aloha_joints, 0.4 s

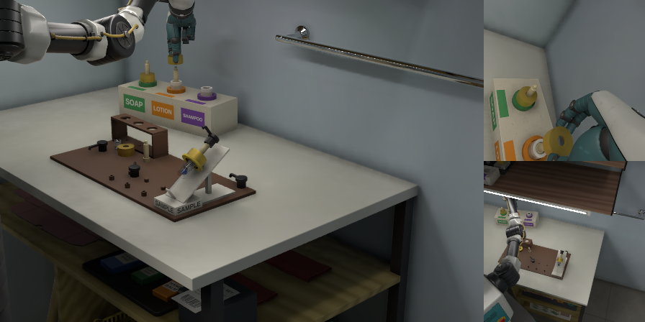R joints 67 45 44 34 -78 -21, 570 -644 983, 0 0 -100, 98 -19 0, 32, tips 16 21 124, 24 69 126, 6 68 125, -10 43 56, -22 42 50. Torso joints 298. Base. Camera -1463 -163 1469, 89 -29 -35, -31 -95 0
[1.167, 0.778, 0.771, 0.592, -1.360, -0.367, 0.34, 0.016, 0.021, 0.124, 0.024, 0.069, 0.126, 0.006, 0.068, 0.125, -0.010, 0.043, 0.056, -0.022, 0.042, 0.050, 0.298, 0.000, 0.000, 0.000]

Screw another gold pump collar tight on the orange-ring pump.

[1.158, 0.777, 0.766, 0.597, -1.348, -0.370, 0.18, 0.017, 0.034, 0.122, 0.023, 0.062, 0.125, 0.006, 0.064, 0.123, -0.010, 0.043, 0.056, -0.021, 0.042, 0.050, 0.298, 0.000, 0.000, 0.000]
